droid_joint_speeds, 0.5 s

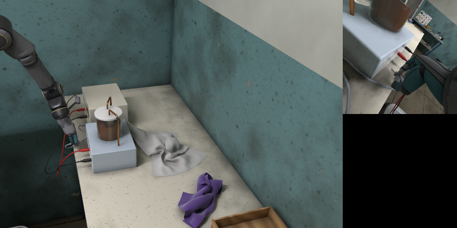R joints 19 44 28 119 91 -54 -13, 453 -55 24, 20 2 -98, 9 -100 0, 2, tips 16 28 91, 15 48 92, 6 38 53. Torso joints 581. Base. Camera 409 -1261 836, 29 82 -50, 95 -31 4

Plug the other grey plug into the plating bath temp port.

[0.00, 0.03, 0.00, -0.07, 0.02, 0.00, -0.10, 1.00, 0.000, 0.000, 0.000, 0.000, 0.000, 0.000, 0.000, 0.000, 0.000, 0.000, 0.000, 0.000, 0.000]
